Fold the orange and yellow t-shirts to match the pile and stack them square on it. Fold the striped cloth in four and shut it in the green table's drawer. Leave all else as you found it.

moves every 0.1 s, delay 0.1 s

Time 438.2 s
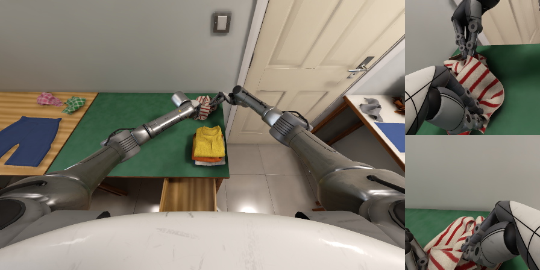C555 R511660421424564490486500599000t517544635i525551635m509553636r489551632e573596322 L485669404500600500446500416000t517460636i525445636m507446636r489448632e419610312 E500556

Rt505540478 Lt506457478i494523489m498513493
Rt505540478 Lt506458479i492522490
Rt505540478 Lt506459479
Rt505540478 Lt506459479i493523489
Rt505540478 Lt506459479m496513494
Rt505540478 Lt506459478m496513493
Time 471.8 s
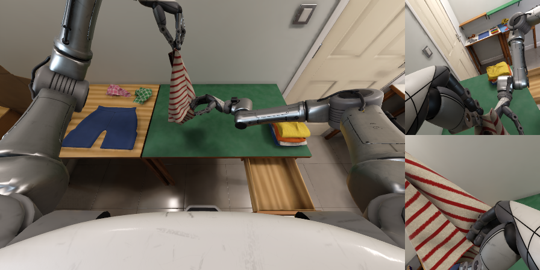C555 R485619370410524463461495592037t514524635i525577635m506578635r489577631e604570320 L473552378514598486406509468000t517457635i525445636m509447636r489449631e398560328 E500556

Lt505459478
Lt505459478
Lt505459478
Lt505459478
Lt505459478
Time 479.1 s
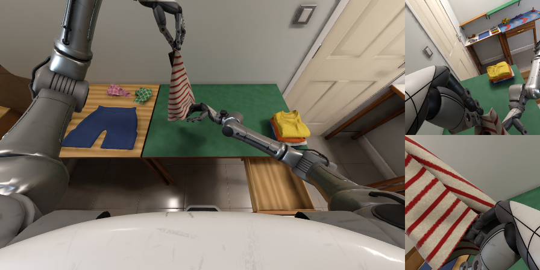C555 R477629368406523477475494597037t514524635i525577635m506578635r489577631e596613296 L473552378514598487406509468000t517457635i525445636m509447636r489449631e398560329 E500556

R502493503500489499500e491494512 Lt505459478
R500488502500488500500 Lt505459478
R502487502500490500500 Lt505459478
R502485502500492500500 Lt505459478
R503484502500494500500 Lt505459478
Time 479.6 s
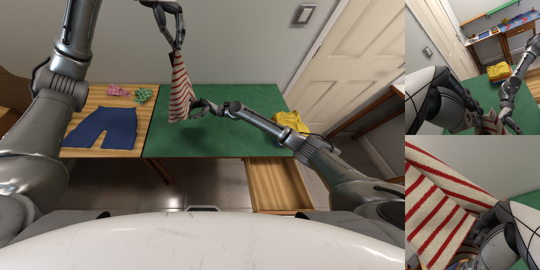C555 R479626371411524461459495591037t514524635i525577635m506578635r489577631e595607304 L473552378514598487406509468000t517457635i525445636m509447636r489449631e398560328 E500556

R502484500500496500500 Lt505459478
R502485499 Lt505459478
R502486497 Lt505459478
R501488497 Lt505459478
Lt505459478
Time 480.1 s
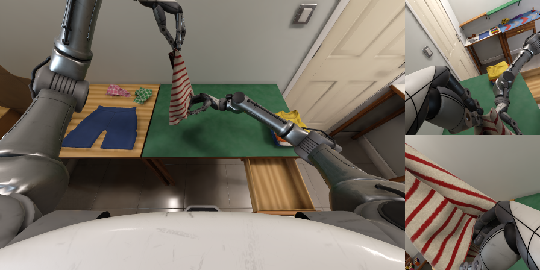C555 R480619371413524456454495588037t514524635i525577635m506578635r489577631e596604306 L473552378514598487406509468000t517457635i525445636m509447636r489449631e398560328 E500556

Lt505459478
Lt505459478
Lt505459478
Lt505459478
Lt505459478
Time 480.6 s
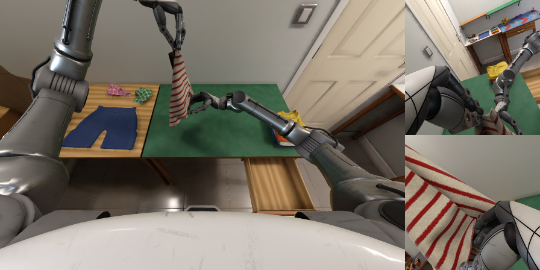C555 R480618371413524456454495588037t514524635i525577635m506578635r489577631e596603306 L473552378514598487406509468000t517457635i525445636m509447636r489449631e398560328 E500556

Lt505459478
Lt505459478
Lt505459478
Lt505459478
Lt505459478
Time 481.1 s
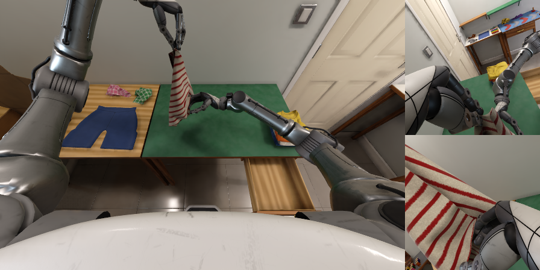C555 R480618371413524456454495588037t514524635i525577635m506578635r489577631e596603306 L473552378514598487406509468000t517457635i525445636m509447636r489449631e398560328 E500556

Lt505459478
Lt505459478
Lt505459478
Lt505459478
Lt505459478
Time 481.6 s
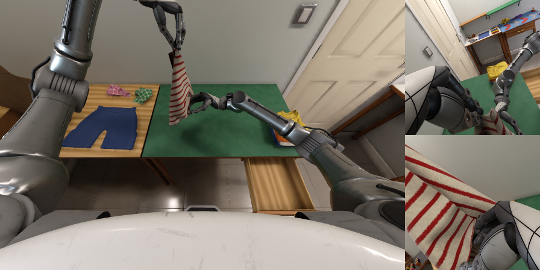C555 R480618371413524456454495588037t514524635i525577635m506578635r489577631e596603306 L473552378514598487406509468000t517457635i525445636m509447636r489449631e398560328 E500556

Lt505459478
Lt505459478
Lt505459478
Lt505459478
Lt505459478
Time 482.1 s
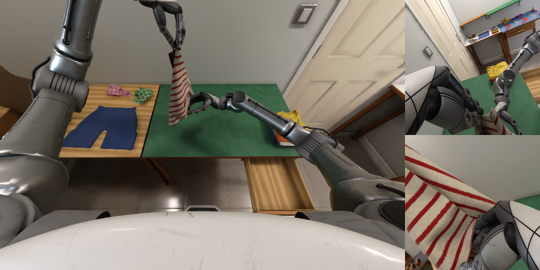C555 R480618371413524456454495588037t514524635i525577635m506578635r489577631e596603306 L473552378514598487406509468000t517457635i525445636m509447636r489449631e398560328 E500556

Lt505459478
Lt505459478
Lt505459478
Lt505459478
Lt505459478
Lt505459478
Lt505459478
R500498499499500499500 Lt505459478
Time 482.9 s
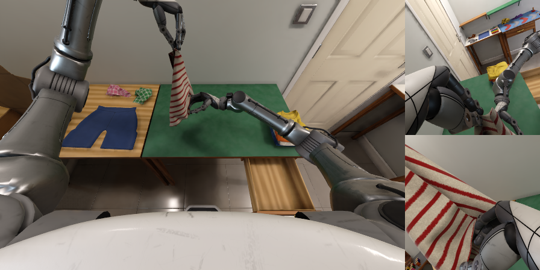C555 R480618371413524456454495588037t514524635i525577635m506578635r489577631e596603306 L473552378514598487406509468000t517457635i525445636m509447636r489449631e398560328 E500556

R500498498496501498500 Lt505459478
R500497498493502496500 Lt505459478
R500496497491503495500 Lt505459478
R499495497489504494500e509471515 Lt505459478
R499496497488504493500e508467517 Lt505459478
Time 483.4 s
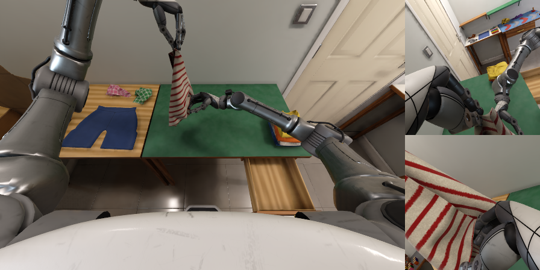C555 R480617371413524456456507590037t514524635i525577635m506578635r489577631e599598309 L473552378514598487406509468000t517457635i525445636m509447636r489449631e398560328 E500556

R498495498487504493500e505467517 Lt505459478
R498495497487504493500e503469516 Lt505459478
R498495497486504493500e500471515 Lt505459478
R499495498486504493500e498475513 Lt505459478
R498495498486504493500e496478512 Lt505459478
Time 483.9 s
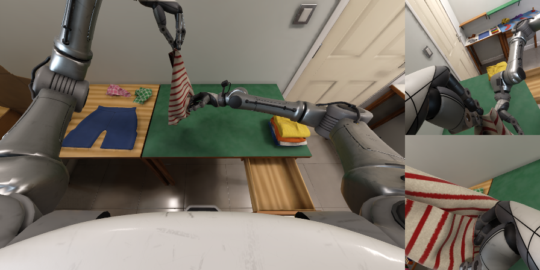C555 R479615370413524456465533588037t514524635i525577635m506578635r489577631e603581317 L473552378514598487406509468000t517457635i525445636m509447636r489449631e398560328 E500556

R498495498486504493500 Lt505459478
R497496498487503493500 Lt505459478
R497496498488503493500 Lt505459478
R498496498489503494500 Lt505459478
R498496498490503494500 Lt505459478
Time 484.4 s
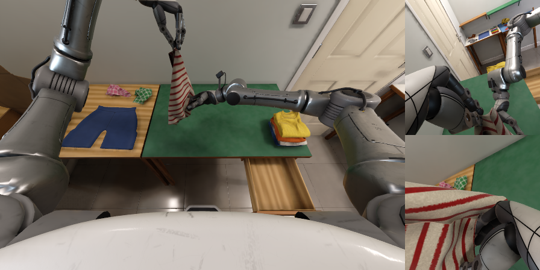C555 R478613370413524456476556579037t514524635i525577635m506578635r489577631e601571321 L473552378514598487406509468000t517457635i525445636m509447636r489449631e398560328 E500556

R499497498492502495500 Lt505459478
Lt505459478
R500499499 Lt505459478
R500499499500500500500 Lt505459478
Lt505459478
